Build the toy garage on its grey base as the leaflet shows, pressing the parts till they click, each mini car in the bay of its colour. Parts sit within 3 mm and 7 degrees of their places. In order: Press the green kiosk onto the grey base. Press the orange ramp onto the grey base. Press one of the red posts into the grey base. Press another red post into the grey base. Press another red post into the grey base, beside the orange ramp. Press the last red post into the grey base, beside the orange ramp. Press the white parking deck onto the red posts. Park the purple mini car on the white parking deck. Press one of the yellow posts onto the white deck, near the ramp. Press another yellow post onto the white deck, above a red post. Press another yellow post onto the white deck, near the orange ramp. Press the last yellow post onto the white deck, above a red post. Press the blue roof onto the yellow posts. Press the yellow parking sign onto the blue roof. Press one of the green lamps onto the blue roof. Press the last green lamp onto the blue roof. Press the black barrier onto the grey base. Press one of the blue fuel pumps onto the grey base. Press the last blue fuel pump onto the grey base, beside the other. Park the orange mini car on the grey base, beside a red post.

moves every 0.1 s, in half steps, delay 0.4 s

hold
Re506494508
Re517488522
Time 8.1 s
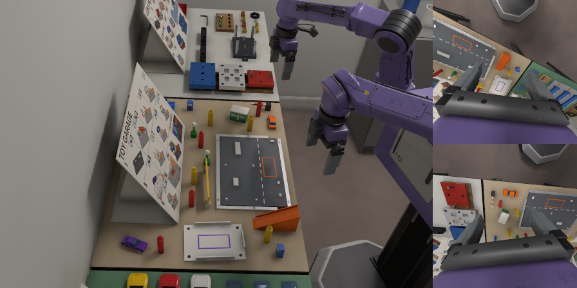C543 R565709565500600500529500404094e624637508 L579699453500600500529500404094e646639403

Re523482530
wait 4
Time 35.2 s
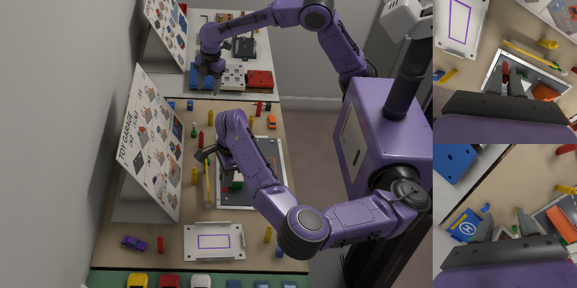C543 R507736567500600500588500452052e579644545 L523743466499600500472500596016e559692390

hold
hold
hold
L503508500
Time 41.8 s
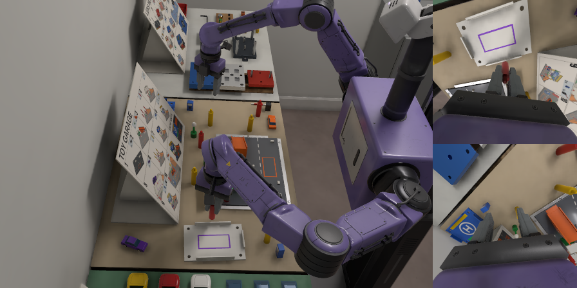C543 R507736567500600500588500452052e579644545 L519744448499600499406499534016e566686379

L580504554500492497500e488482527
L556512540
L530516522502498499500
L512518509
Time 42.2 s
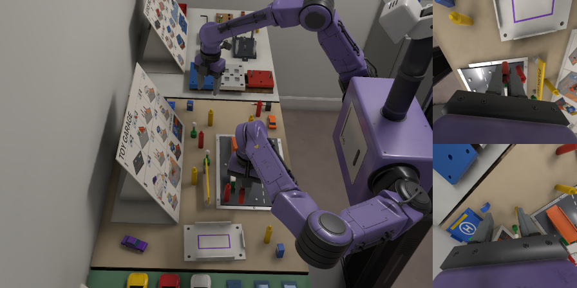C543 R507736567500600500588500452052e579644545 L537743460499600500404499528016e566682381

L504514502
L500510500
hold
L500502500
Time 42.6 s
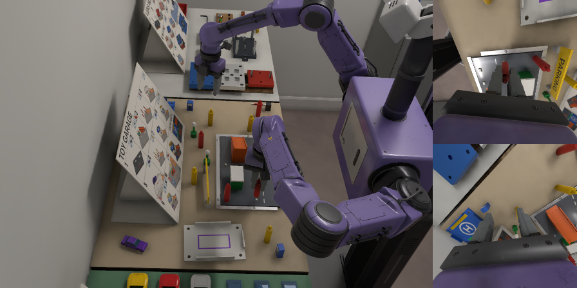C543 R507736567500600500588500452052e579644545 L546745467500600500403500525016e564680385

hold
hold
L502508499
L503516500
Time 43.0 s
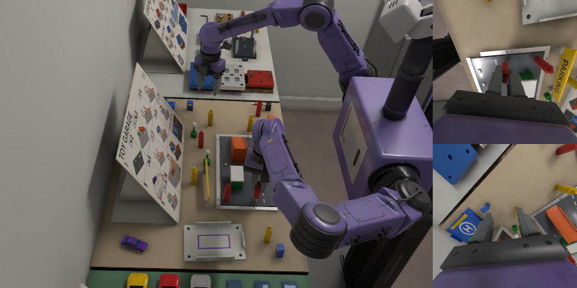C543 R507736567500600500588500452052e579644545 L546747467500600500403500525016e564681385

L503522500
L500524500
L500526500
L500524500
L500518500
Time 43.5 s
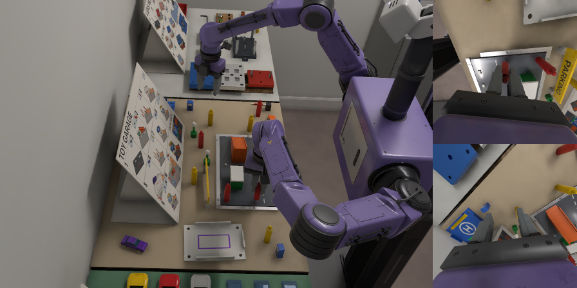C543 R507736567500600500588500452052e579644545 L547749467500600500403500525016e563682385

hold
hold
L500508500499500498513
L500500500e499506498
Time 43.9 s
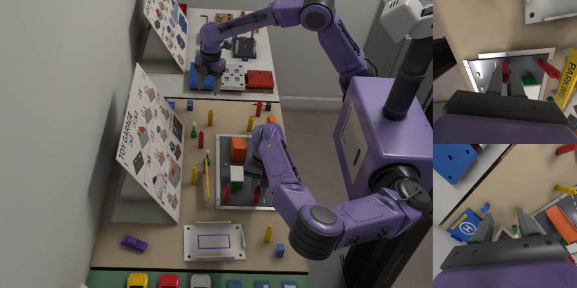C543 R507735567500600500588500452052e579644545 L547752467500600500403500525016e563683386

L500498500
L500488500
L502468499
L500442503500498500503
L488412517503494500500
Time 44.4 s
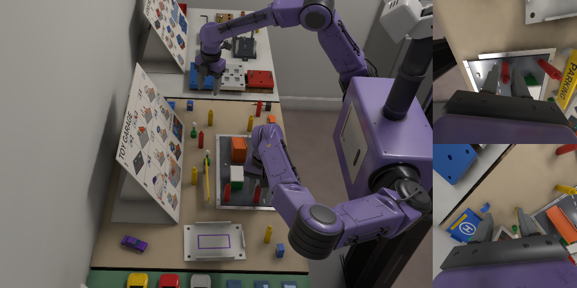C543 R507736567500600500588500452052e579644545 L547752467501600499403501525029e563684386

L473398537504486499503e503450530
L450416569509474498500e487464558
L431448597513462497500e473480582
L416476614514456499500e467494597
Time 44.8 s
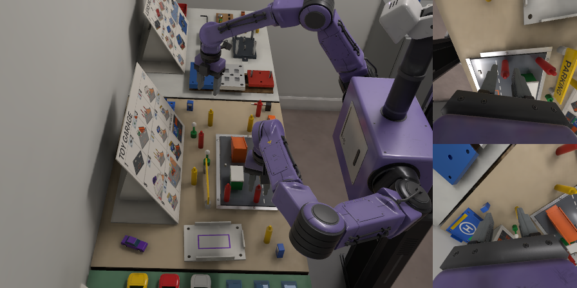C543 R507736567500600500588500452052e579644545 L547747467500600500403500525032e564681386

L413488619516454501500e469502603
L413492619515454503500e475506608
L411492617516454505500e482510610
L410494619518452506500e490516614
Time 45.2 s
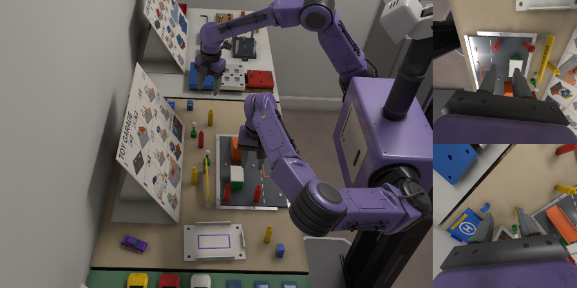C543 R507735567500600500588500452052e579644545 L536730481501600506400501506035e560673400

L411500617516452508500e497524619
L414516610516454508500
L424536597513460507500
L448554566511474507500
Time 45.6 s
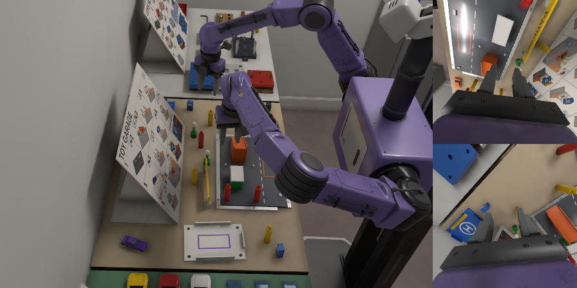C543 R507736567500600500588500452052e579644545 L522729500498599513402501480035e557673416

L471560535505486506500
L489550511
L496532501
L500518500
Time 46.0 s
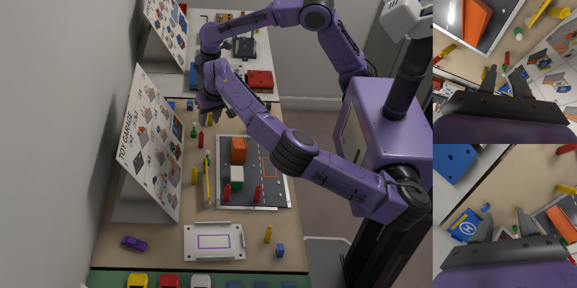C543 R507736567500600500588500452052e579644545 L504732523489597521413501450035e558682443

L500510500
L500506500
hold
hold
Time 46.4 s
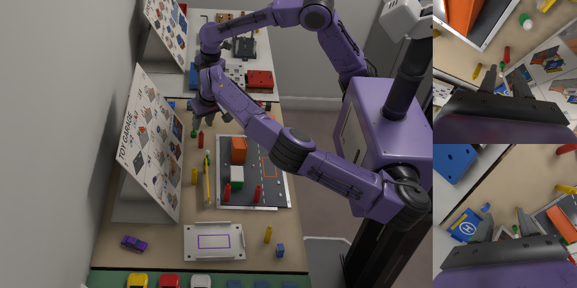C543 R507736567500600500588500452052e579644545 L502740525487597522415500447035e557685444

hold
hold
L499526498500502500500
L496550498
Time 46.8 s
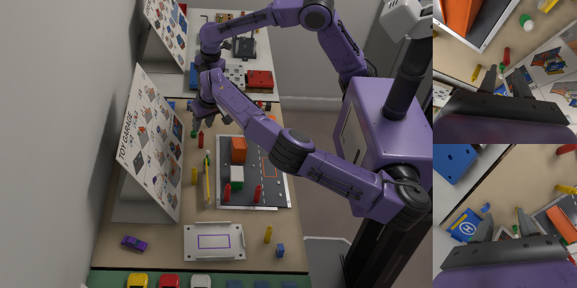C543 R507736567500600500588500452052e579644545 L502741525486597522415500447035e557685444

L499564498e492534496
L499558498
L500538500
L500518500500500500464
hold
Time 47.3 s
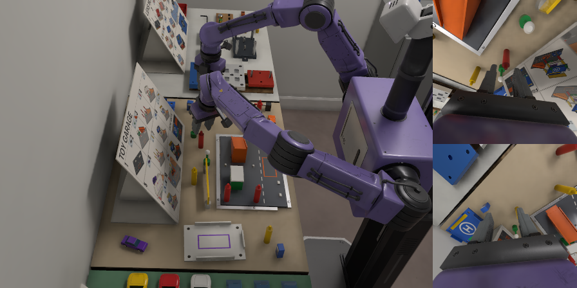C543 R507736567500600500588500452052e579644545 L502747525487597522415500448035e557688444

hold
hold
L500494497
L502470496
